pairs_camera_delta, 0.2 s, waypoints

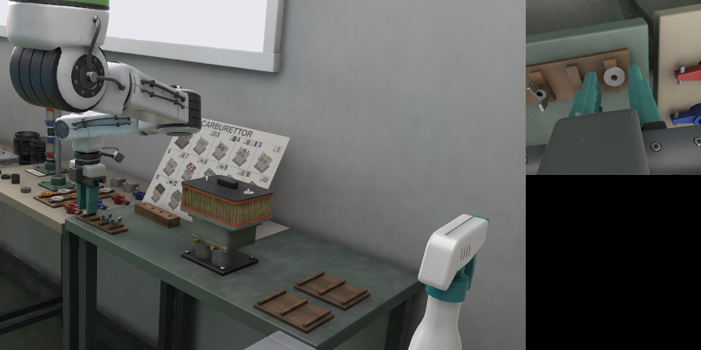R -471 85 1446, -8 97 24, -78 -21 59, 30. Base. Camera 1306, 8 -97 -24

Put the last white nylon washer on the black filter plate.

position x=-1 y=+6 z=+1 rotation rx=+0.1 ry=+0.0 rz=+0.1 | base forward=+0 left=+0 turn_left=+0.0
